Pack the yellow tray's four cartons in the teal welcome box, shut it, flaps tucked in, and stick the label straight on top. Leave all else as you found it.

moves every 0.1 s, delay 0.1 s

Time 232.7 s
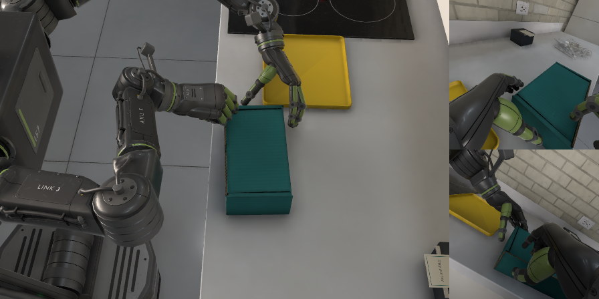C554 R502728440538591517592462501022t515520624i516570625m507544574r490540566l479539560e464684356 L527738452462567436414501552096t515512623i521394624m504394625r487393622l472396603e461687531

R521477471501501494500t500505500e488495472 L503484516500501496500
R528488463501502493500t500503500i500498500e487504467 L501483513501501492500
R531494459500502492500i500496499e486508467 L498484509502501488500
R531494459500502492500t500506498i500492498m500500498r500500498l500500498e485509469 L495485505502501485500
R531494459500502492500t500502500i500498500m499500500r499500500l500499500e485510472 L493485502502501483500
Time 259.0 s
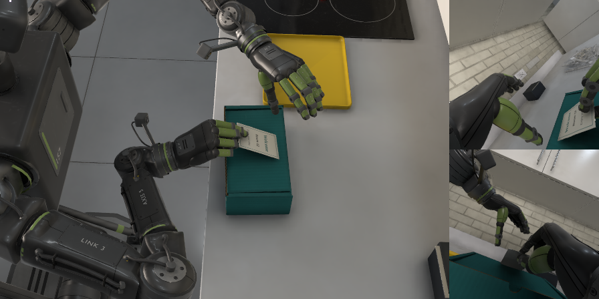C554 R510727421588539526542410494000t516541624i517553625m507545565r490543557l478541552e477717338 L535715426538575446457566562096t515512623i521394624m504394625r487393622l472396603e465678527

R495507499e497512501 L497504480
R496504500e498508500 L496505483500501500500
L496506484
L496506486
L496506488
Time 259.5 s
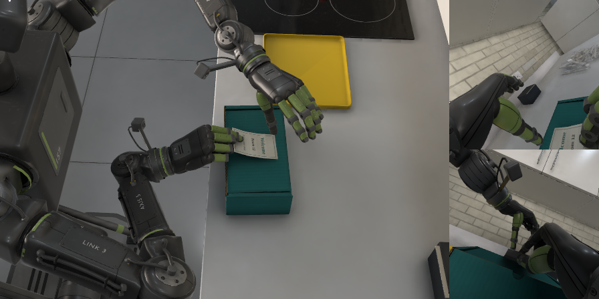C554 R509730421588539526542410494000t516541624i517553625m507545565r490543557l478541552e477719338 L533718416537576446457565562096t515512623i521394624m504394625r487393622l472396603e470677520

R499499499 L497503492
hold
hold
hold
hold
hold
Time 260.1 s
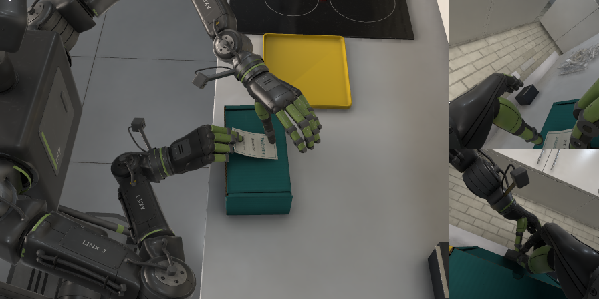C554 R509730421588539526542410494000t516541624i517553625m507545565r490543557l478541552e477719338 L533719414537576446457566562096t515512623i521394624m504394625r487393622l472396603e471677519

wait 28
R502494500500501500500
R505489500
R508487501501502500500
R508489501501503500500
R505493502500503500500
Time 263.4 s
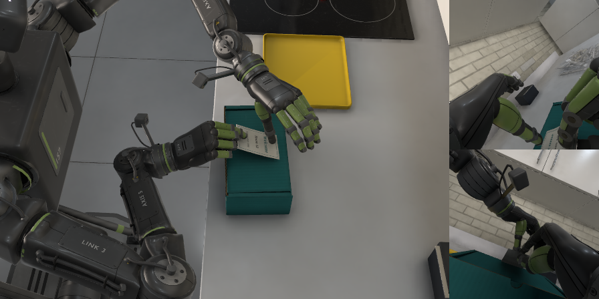C554 R512726421589539525542410492000t516541624i517553625m507545565r490543557l478541552e477718339 L533719414537576446457566562096t515512623i521394624m504394625r487393622l472396603e471677519

R501497501500503499500
R497501501
R494506500e498511501
R492510499e495519498
R492512499e493524498
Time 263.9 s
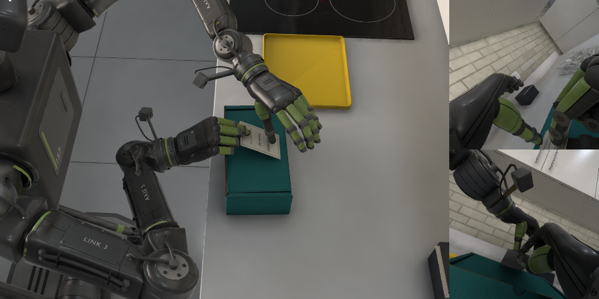C554 R512727422589539522542410491000t516541624i517553625m507545565r490543557l478541552e477722341 L533719414537576446457566562096t515512623i521394624m504394625r487393622l472396603e471677519

R495508499e495516498
R498502499
hold
hold
hold
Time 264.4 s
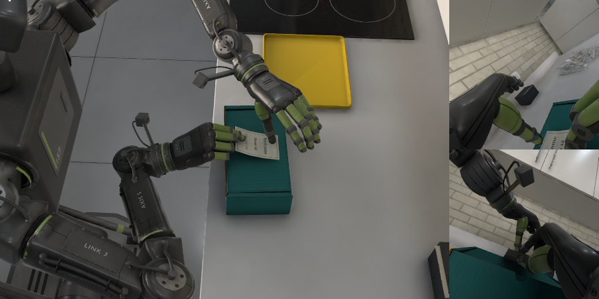C554 R510730422590539522542409491000t516541624i517553625m507545565r490543557l478541552e476726340 L533719414537576446457566562096t515512623i521394624m504394625r487393622l472396603e471677519

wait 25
Rt502504499i500496499r500500501
hold
hold
hold
hold
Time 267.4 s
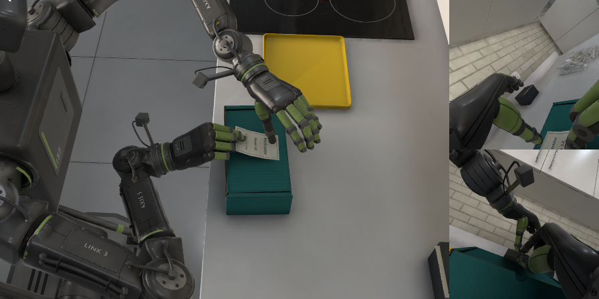C554 R510730422590539522542409491000t516541624i517553625m507545565r490543558l478541552e476726340 L533719414537576446457566562096t515512623i521394624m504394625r487393622l472396603e471677519

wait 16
L499502499
L499504499
L499505500
L499505500
L499505500
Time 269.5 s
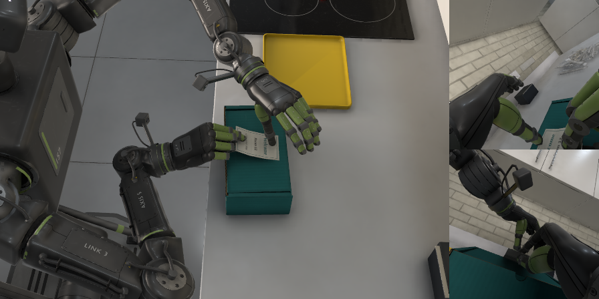C554 R510730422589539522542409491000t516541624i517553625m507545565r490543558l478541552e476726340 L533722414537576446457566562096t515512623i521394624m504394625r487393622l472396603e471679519

L499504499
L499504499
L498505499
L498505500
L499498499
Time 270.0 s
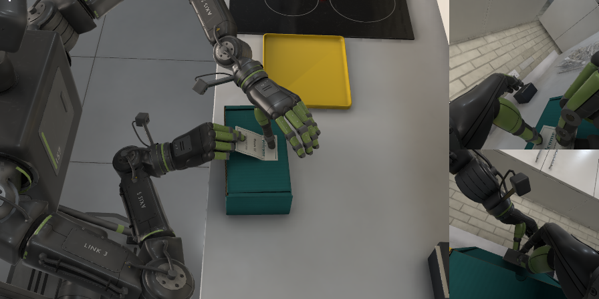C554 R510730422590539522542409491000t516541624i517553625m507545565r490543558l478541552e476726340 L533724414537575446457566562096t515511623i521394624m504394625r487393622l472396603e472681519

Lt500502499
hold
hold
hold
Rt500504499l500500501
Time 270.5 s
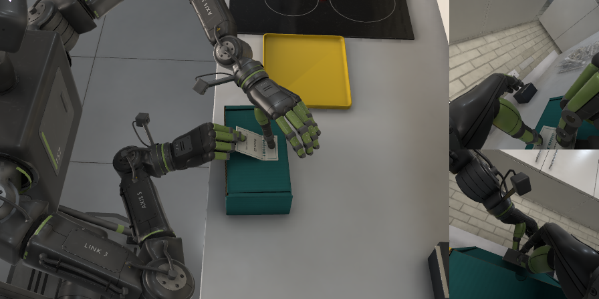C554 R510730422590539522542409491000t516541624i517553625m507545565r490543558l478541552e476726340 L533723414537576446457565562096t516513623i521394624m504394625r487393622l472396603e472681519

L499500500
L499503500
L499504500
L499504499t499500500
hold
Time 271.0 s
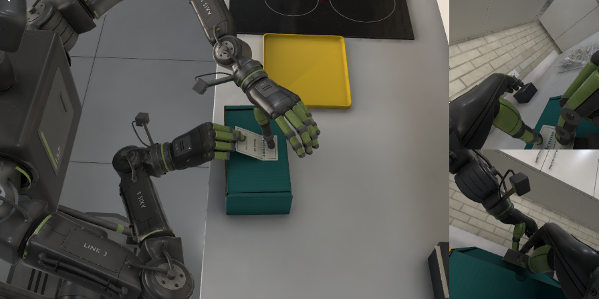C554 R510730422590539522541409491000t516541624i517553625m507545565r490543558l478541553e476726340 L533724414537576446457565562096t516511623i521394624m504394625r487393622l472396603e472681519

hold
Lt499502499
Ri501495498
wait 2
Lt499501499
Lt499500499
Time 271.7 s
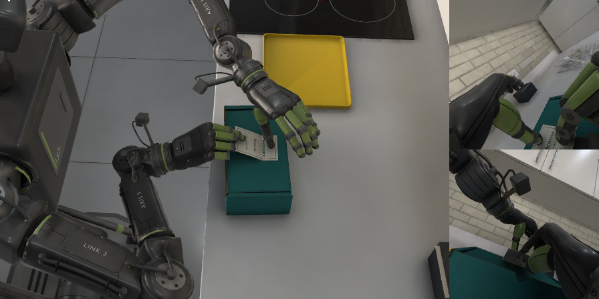C554 R510730422590539522542409491000t516541624i517553625m507545565r490543558l478541553e476726340 L533724414537576447456565562096t516511622i521394624m504394625r487393622l472396603e472680519

Lt499499500
Lt499498501
Lt499496501
hold
hold
Lt499500500
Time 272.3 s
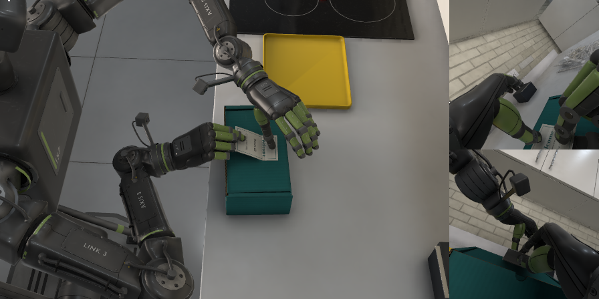C554 R510730422590539522542409491000t516541624i517553625m507545565r490543558l478541553e476726340 L533724414537576447457565562096t515507623i521394624m504394625r487393622l472396603e472681519

hold
R500497499t500502499i500498499
R502493499t500499500i500501500
R502492499t500498500i500502500
Rt500496500i500505500 Lt500501500
